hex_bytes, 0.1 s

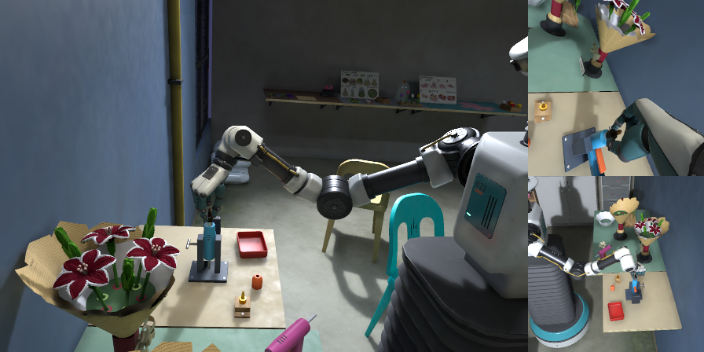R -117 502 870, 0 100 1, -68 1 -73, 5, tips 16 33 124, 17 61 126, 7 44 65, -10 40 58, -21 40 53. Base. Camera 697, 3 39 92, 100 -7 0

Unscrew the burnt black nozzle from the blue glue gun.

7F98037FF7FE80269BFFF7FF7A681A7F785F81F7FA80180F7FB7F280E800800800800800800
